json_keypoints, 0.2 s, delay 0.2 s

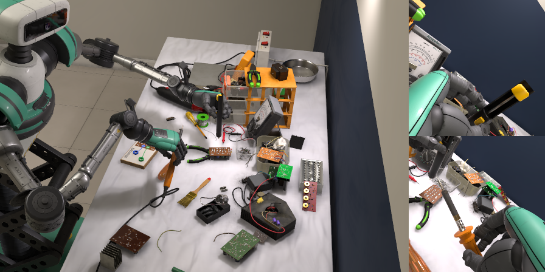R 533 -17 112, 14 17 -97, 95 26 19, 11, tips 22 40 122, 21 69 127, 4 64 127, -12 52 121, -27 57 109. L 652 172 157, 36 -93 -9, -93 -36 -4, 14, tips 15 -31 124, 23 -60 125, 6 -60 125, -10 -43 56, -22 -42 50. Base. Camera 787 -1329 1181, -10 80 -59, 99 15 4
{"right": {"points": [516.2, -38.0, 229.0, 518.7, -21.3, 109.2, 548.0, -13.2, 114.9], "thumb": [22.3, 40.2, 122.0], "index": [20.8, 68.8, 127.3], "middle": [3.9, 63.6, 127.3], "ring": [-12.1, 52.5, 120.9], "little": [-27.1, 56.7, 108.7]}, "left": {"points": [608.7, 283.5, 167.7, 636.4, 166.1, 155.9, 667.9, 178.3, 157.2], "thumb": [15.1, -30.9, 124.3], "index": [23.5, -59.7, 125.3], "middle": [5.6, -59.7, 125.4], "ring": [-10.2, -42.7, 55.5], "little": [-21.9, -41.6, 50.4]}, "base": [0.0, 0.0, 0.000]}

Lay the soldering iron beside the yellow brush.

{"right": {"points": [526.2, -19.0, 205.9, 529.6, -31.4, 86.1, 549.7, -28.8, 88.2], "thumb": [20.8, 58.2, 113.9], "index": [19.5, 51.0, 122.4], "middle": [4.6, 58.6, 125.6], "ring": [-12.6, 51.9, 120.0]}, "left": {"points": [608.6, 283.5, 167.8, 642.5, 168.6, 156.3, 661.4, 175.9, 157.0], "thumb": [15.2, -40.9, 122.3], "index": [22.6, -54.5, 123.6], "middle": [5.4, -53.2, 122.7], "ring": [-10.3, -43.0, 55.2], "little": [-21.5, -41.6, 50.4]}}
